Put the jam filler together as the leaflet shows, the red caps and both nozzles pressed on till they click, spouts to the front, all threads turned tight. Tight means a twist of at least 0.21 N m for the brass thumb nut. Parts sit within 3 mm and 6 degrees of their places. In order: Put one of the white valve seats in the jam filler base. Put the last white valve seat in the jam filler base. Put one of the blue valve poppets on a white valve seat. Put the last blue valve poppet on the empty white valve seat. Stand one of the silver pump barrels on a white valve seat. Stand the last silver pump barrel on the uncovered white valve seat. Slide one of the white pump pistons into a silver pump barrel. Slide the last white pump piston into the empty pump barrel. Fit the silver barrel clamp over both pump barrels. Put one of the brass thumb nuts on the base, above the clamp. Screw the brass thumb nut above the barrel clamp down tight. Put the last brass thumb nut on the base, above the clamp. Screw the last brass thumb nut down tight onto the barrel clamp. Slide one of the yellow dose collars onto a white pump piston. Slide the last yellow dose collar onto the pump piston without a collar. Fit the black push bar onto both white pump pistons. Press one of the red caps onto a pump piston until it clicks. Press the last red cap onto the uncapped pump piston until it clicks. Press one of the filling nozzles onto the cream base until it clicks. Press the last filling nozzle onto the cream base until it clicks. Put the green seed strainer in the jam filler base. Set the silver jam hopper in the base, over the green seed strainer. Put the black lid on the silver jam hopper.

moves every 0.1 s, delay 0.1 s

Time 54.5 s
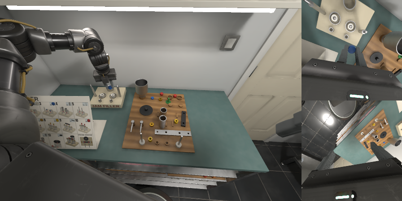C546 R563544264489598516417482553110e629487223 L434618389496599516597500522023e396533337 E521546

L452514530501484500500
L456522528501486500500
L463531524501488501500
L474538517501492501500
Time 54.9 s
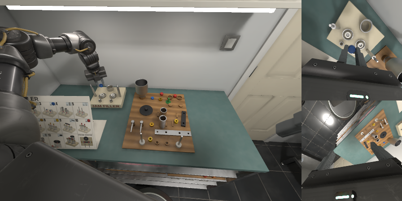C546 R563544264489598516417482553110e629487223 L415625401493599515590500543023e395538338 E521546

L487541510501495501500
L496536504
L500527501
L501513500
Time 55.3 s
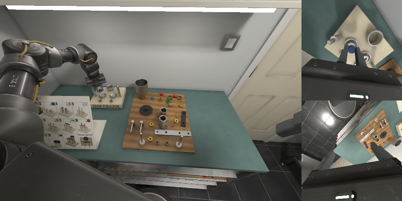C546 R563544263489598516417482553110e629487223 L410642404491598515587501548023e398549340 E521546

L501505499500500499500
hold
hold
hold
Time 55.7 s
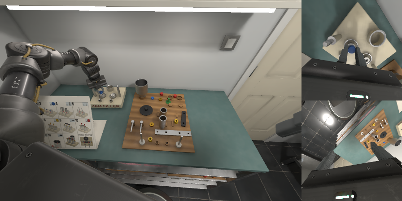C546 R563544264489598516417482553110e629487223 L410643404492598515587500548023e398550341 E521546

L500503499
L500507499499500501500
L500511499
L500512499
L500508499
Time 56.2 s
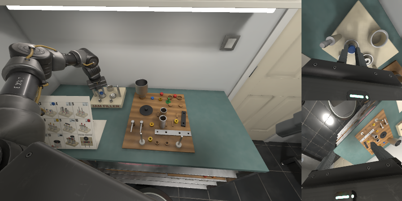C546 R563544264489598516417482553110e629487223 L410645404491599514587501548023e399551341 E521546

L500503500
hold
hold
hold
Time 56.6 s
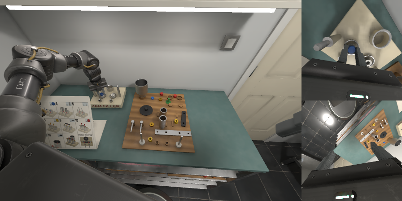C546 R563544264489598516417482553110e629487223 L410648404491599514587501548023e399552342 E521546

L500500500500500500510
L500500500500500500509
hold
hold
